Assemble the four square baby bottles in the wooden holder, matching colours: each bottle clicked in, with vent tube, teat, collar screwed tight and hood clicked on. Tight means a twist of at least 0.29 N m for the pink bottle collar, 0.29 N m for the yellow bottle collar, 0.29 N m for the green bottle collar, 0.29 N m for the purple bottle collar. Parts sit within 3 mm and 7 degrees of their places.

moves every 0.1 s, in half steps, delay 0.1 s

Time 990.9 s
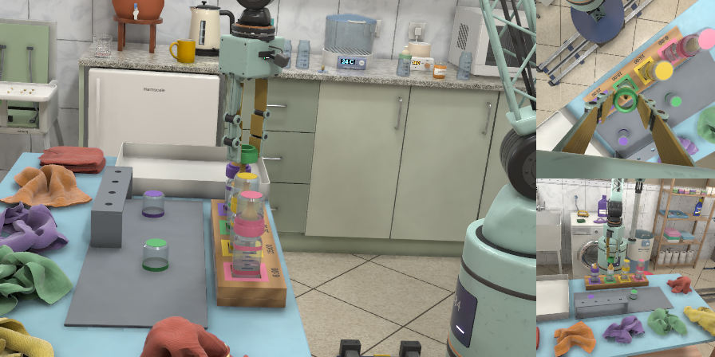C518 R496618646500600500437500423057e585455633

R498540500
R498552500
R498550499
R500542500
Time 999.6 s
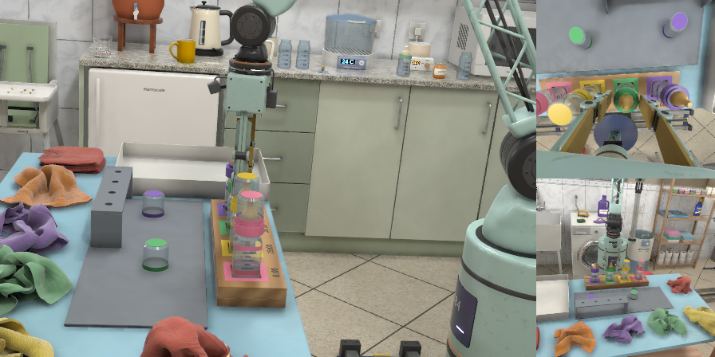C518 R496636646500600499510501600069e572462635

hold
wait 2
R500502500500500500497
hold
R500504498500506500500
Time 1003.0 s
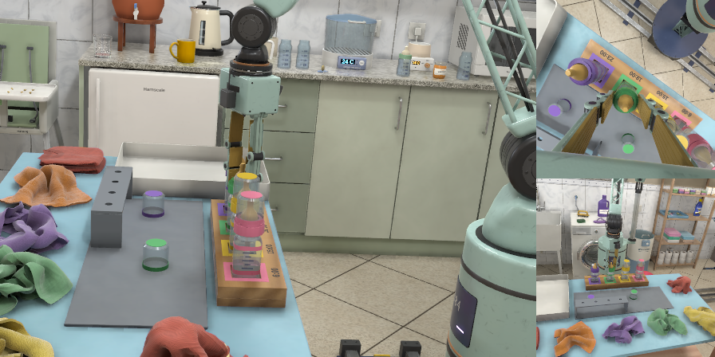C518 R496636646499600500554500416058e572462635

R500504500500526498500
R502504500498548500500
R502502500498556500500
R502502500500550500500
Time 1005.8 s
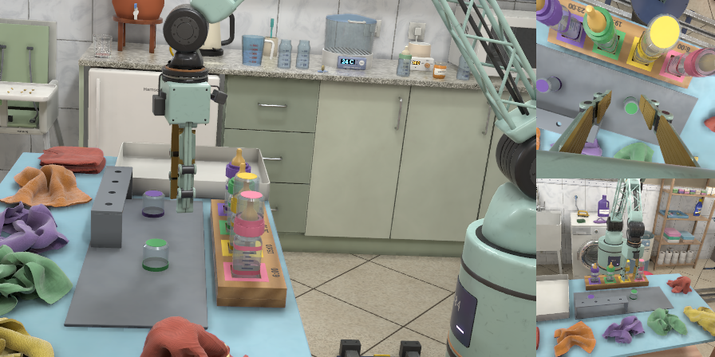C518 R464638617501600501529500404071e552473621

R452558456499492504500
R466544471
R482530484
R492514494
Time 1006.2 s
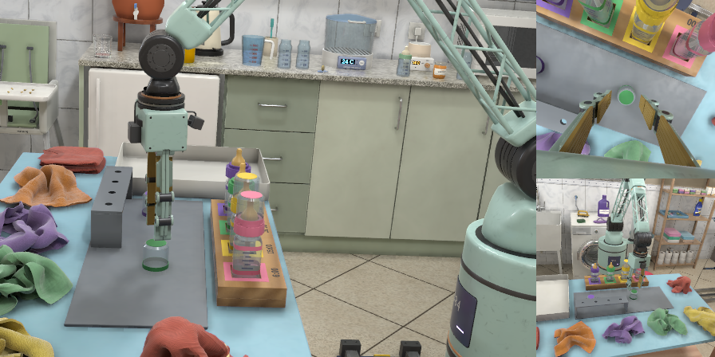C518 R455649609501600501533501406071e540483615

hold
hold
hold
R502514500
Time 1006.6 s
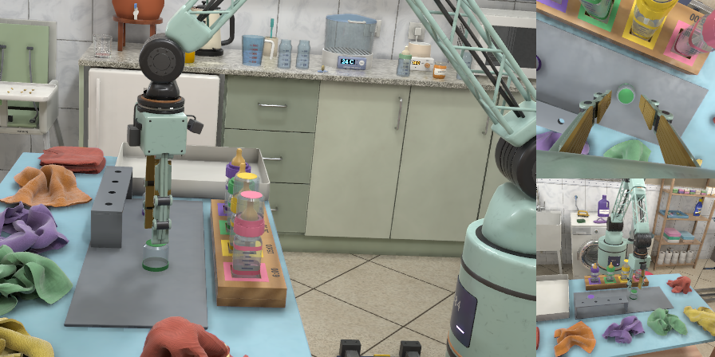C518 R455650608500600500533500406071e540483615

R502528500
R502544500
R502552500
R502546500
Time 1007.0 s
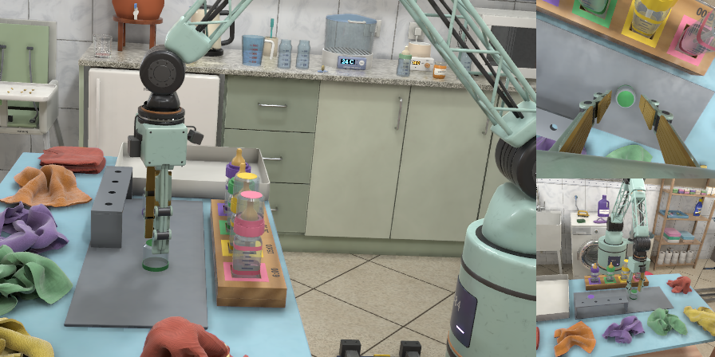C518 R455657608500600500533500406071e537486615

R502528500
R500508500
hold
hold
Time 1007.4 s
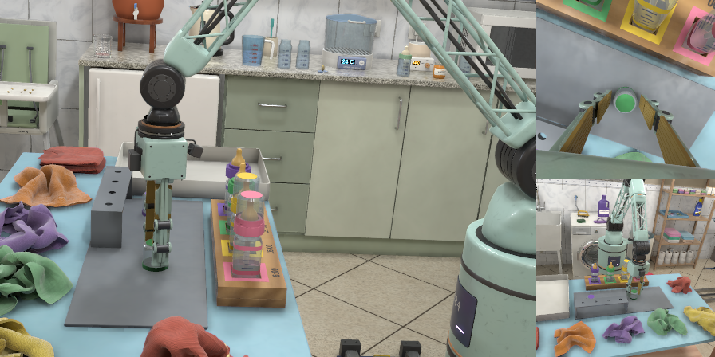C518 R455663608500600500533500406071e533489615

R500500500500500500480
R500502500
hold
hold
hold
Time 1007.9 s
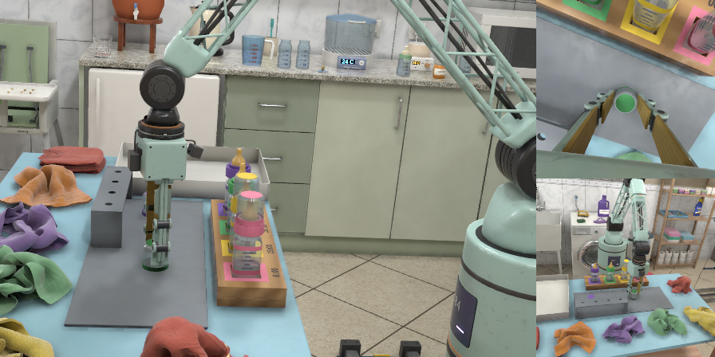C518 R455663608500600500533500406053e533489615

hold
R500500500500500500497
R500500500500500500497
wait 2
R500486500
R502470501
R513446509
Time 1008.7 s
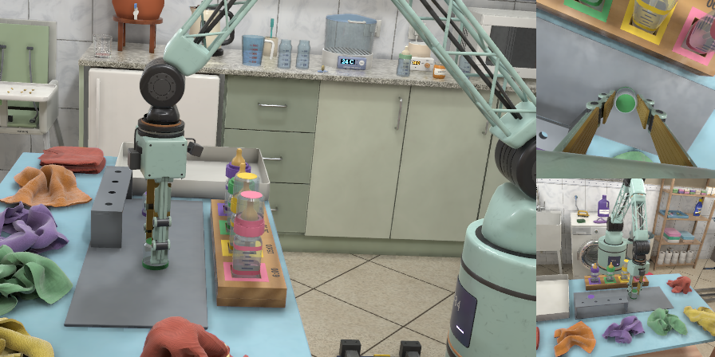C518 R455661608500600500533500406053e534489615

R522428522
R535414533
R543414541500498498500
R550416546
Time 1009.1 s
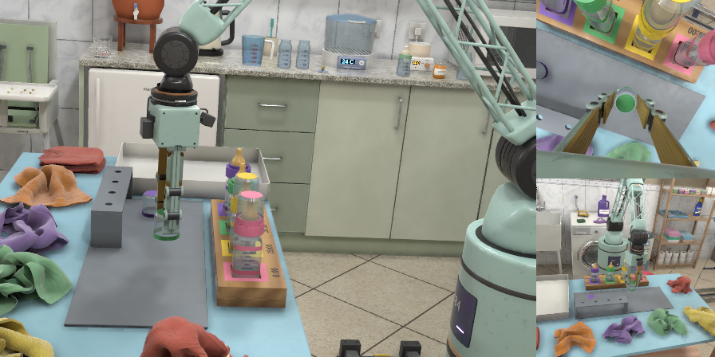C518 R461645613499600500533501406053e544479618

R553420549
R556424552
R559428556
R559430558501498496500
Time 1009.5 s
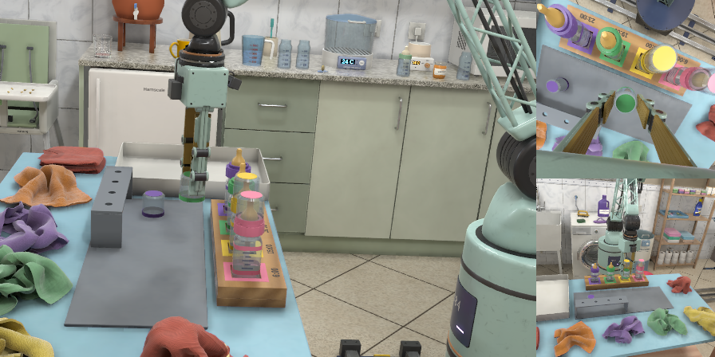C518 R473628624498600499534500406053e561467624

R562434559501498496500
R564440561
R568448562
R561468557
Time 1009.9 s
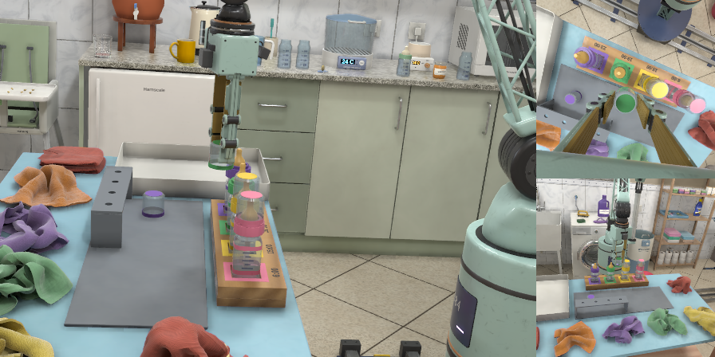C518 R487614637498600499535500406053e579458629

R551490549
R530510532
R516520515501498498500
R503518503
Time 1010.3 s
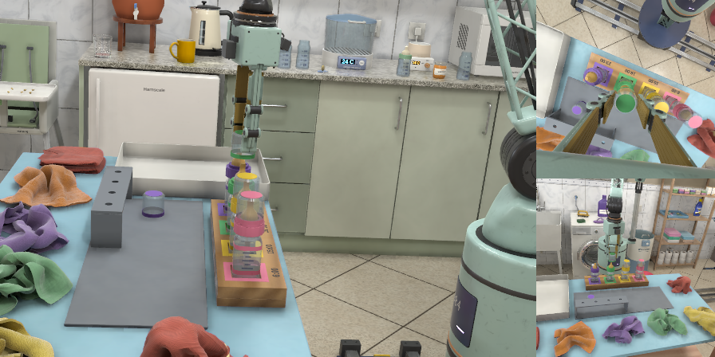C518 R496612646498600499535499406053e588454633

hold
hold
R500508500501500498500
R500520500
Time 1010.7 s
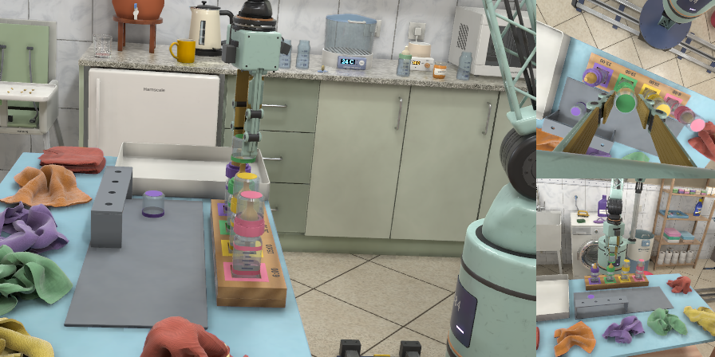C518 R496614646499600499535500406053e587454633

R500536500502500500500
R502544501
R500544500
R500534500
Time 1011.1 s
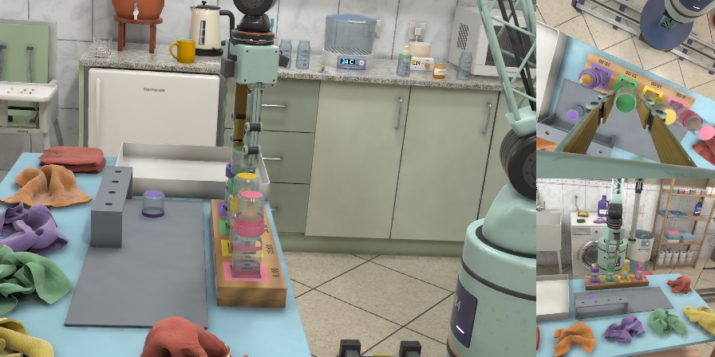C518 R496622646500600500535500407053e582456634

R502522500
R500516500
R500508500
hold
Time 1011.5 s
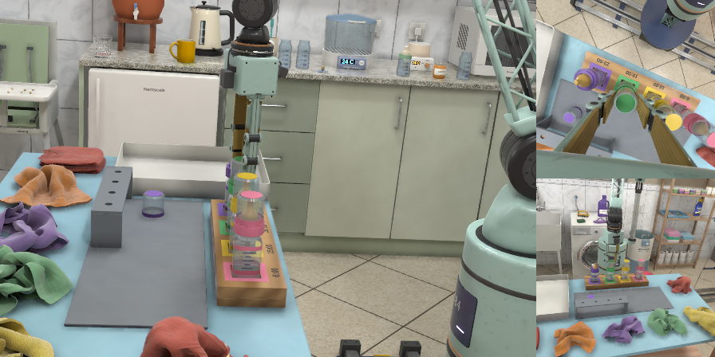C518 R496627646500600500535500407053e579458634

hold
R500500500500500498514
hold
hold
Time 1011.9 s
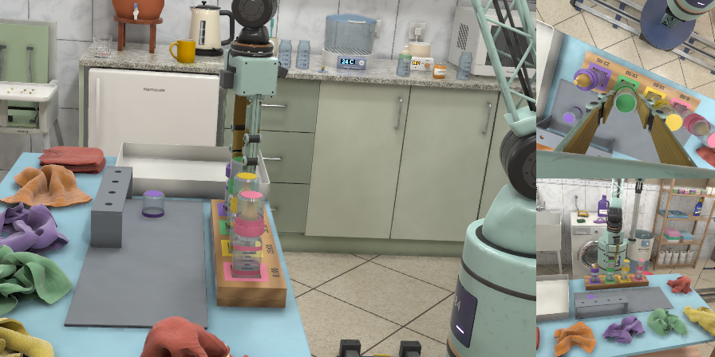C518 R496627646500600500536500407059e578458634

hold
hold
hold
R500490500
R500480500
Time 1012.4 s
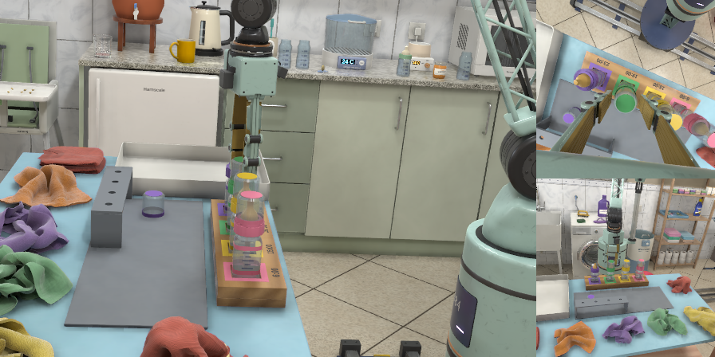C518 R496627646500600500536500407067e578458634

R502464500
R500458498
R500462498
R498474499
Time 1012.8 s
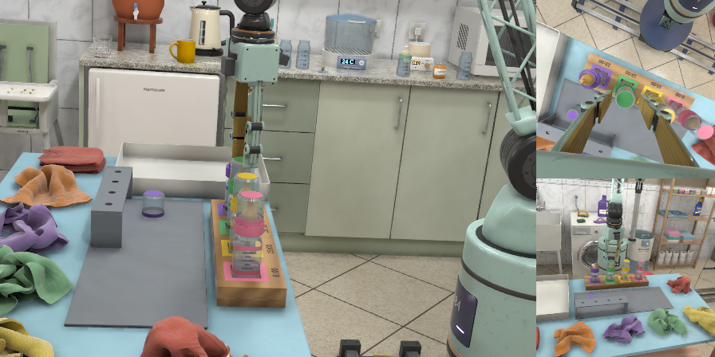C518 R496619646500600500535500407067e583456634

R500488500
hold
hold
R500502500500500500460
R500500500500500500460
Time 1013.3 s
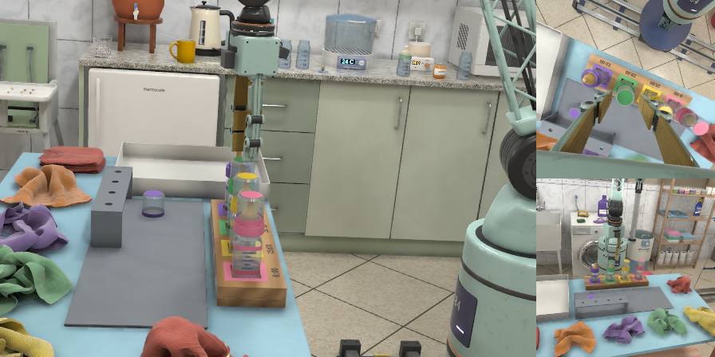C518 R496616646500600500536500407067e585455633

R500500500500500500460
R500500500500500500464
hold
hold
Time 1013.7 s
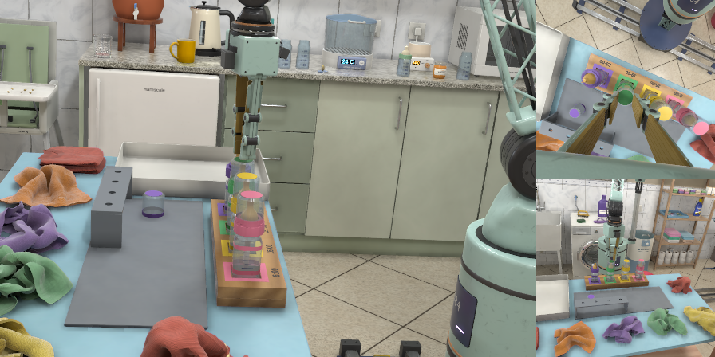C518 R496616646500600500536500407027e585455633

hold
hold
R500504500
R500514500
R500522500
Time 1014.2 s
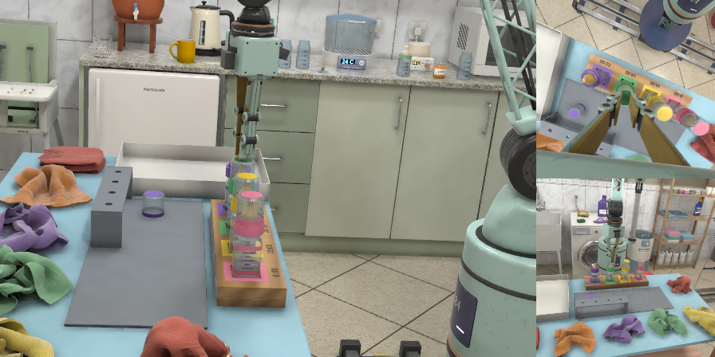C518 R496617646500600500536500407020e585455633

R500526500
R500530500
R500540500
R500544500
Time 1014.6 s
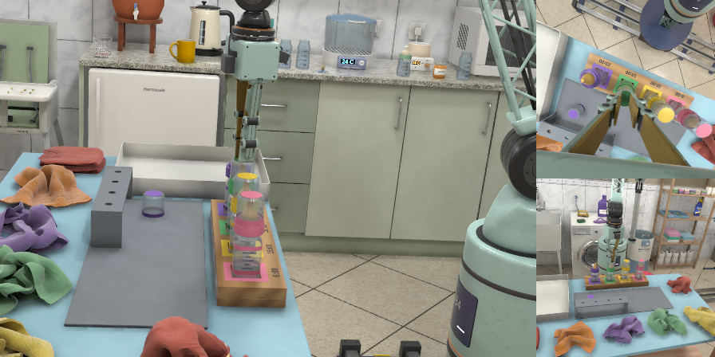C518 R496619646500600500536500407020e583456633

hold
hold
R500532500
R500518500
R499492502
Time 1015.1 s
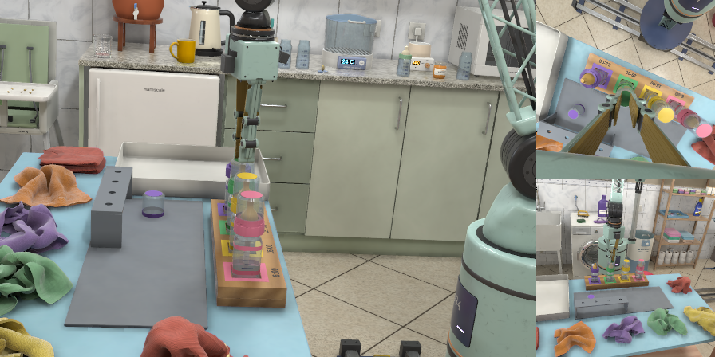C518 R496619646500600500536500407020e583456633

R491468506500500500540
R470460520500500500540
R447474535500502500540
R427504548500502500540
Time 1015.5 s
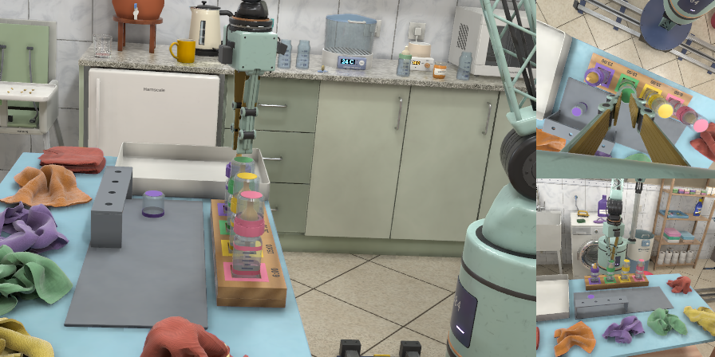C518 R493613648500600500536500407024e585456634

R420522554500502500534
R417536555
R419542555502502501500
R422546554503502503500
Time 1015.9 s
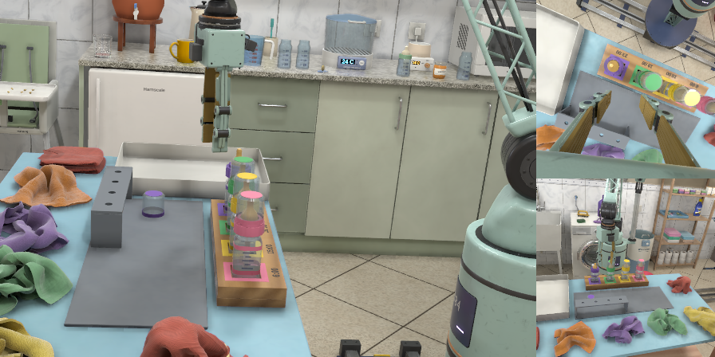C518 R477617659502600499534499406071e569463640

R424552551
R426556551503502505500
R427560548
R431564547
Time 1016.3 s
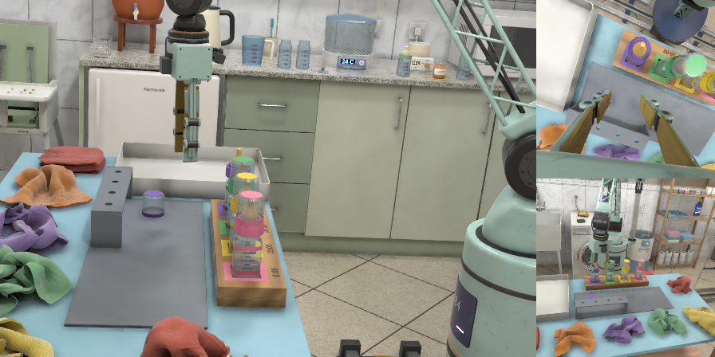C518 R460627670502600499533499406071e552475647

R435568545501502504500
R445570538
R458570529503502505500
R475552516
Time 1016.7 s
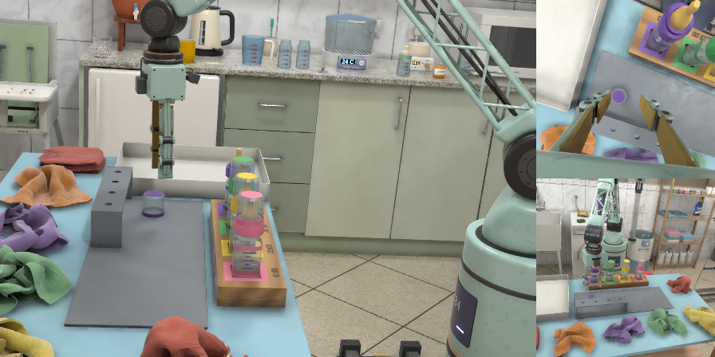C518 R447642679503600499532498405071e537489655

R489534507
R497514503
hold
R500500500
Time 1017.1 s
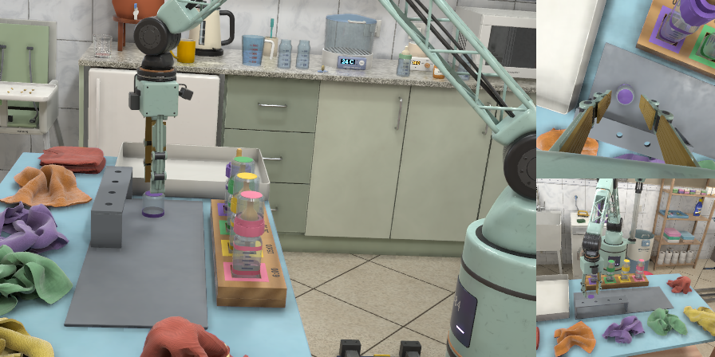C518 R443650682501600500531500405071e533494656

hold
R500504500
R502512500
R502526500
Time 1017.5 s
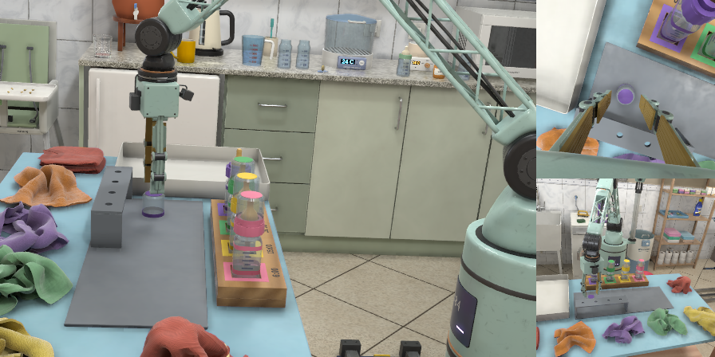C518 R443651682500600501531501405071e533494656

R500542500
R500552502
R500544502
R500528500
